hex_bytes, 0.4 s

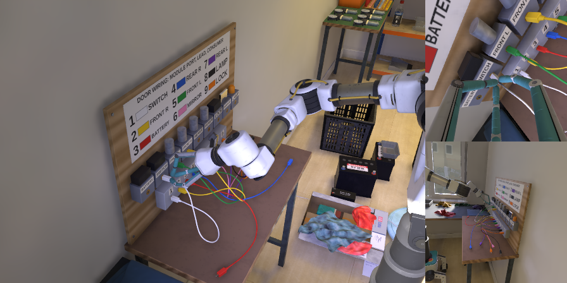R -124 804 950, -68 64 36, 57 77 -29, 7, tips 0 -2 196, 12 6 200, -12 7 199. Base. Camera 1025, 0 58 82, 100 0 0

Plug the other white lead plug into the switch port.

7FB8047ED800800800E3B80076582881880D7FF7E680D801800800800
